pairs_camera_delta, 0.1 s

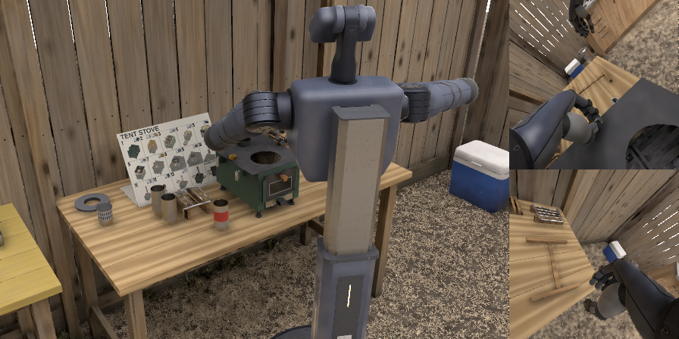R 478 -161 2174, -1 88 47, 35 -44 83, 28, tips 15 25 124, 21 68 125, 4 69 125, -13 69 122, -28 71 109. L 108 -110 2161, 0 89 46, -91 20 -37, 0, tips 24 -45 119, 23 -52 122, 5 -62 124, -10 -43 56, -22 -42 50. Base. Camera 1836, 1 -89 -46

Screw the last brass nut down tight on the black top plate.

R: position x=-1 y=+0 z=+2 rotation rx=-0.1 ry=+0.0 rz=-0.1 grip=-1 thumb thumb_x=+0 thumb_y=+0 thumb_z=+0 index index_x=+0 index_y=+0 index_z=+0 middle middle_x=+0 middle_y=+0 middle_z=+1 ring ring_x=+0 ring_y=+1 ring_z=-1 little little_x=+0 little_y=+0 little_z=+0 | L: position x=-7 y=-4 z=+6 rotation rx=+0.1 ry=-2.5 rz=-0.7 thumb thumb_x=-4 thumb_y=-4 thumb_z=-2 index index_x=+0 index_y=+4 index_z=-2 middle middle_x=+1 middle_y=+8 middle_z=-3 ring ring_x=+0 ring_y=+0 ring_z=+0 little little_x=+0 little_y=+0 little_z=+0 | base forward=+0 left=+0 turn_left=+0.0
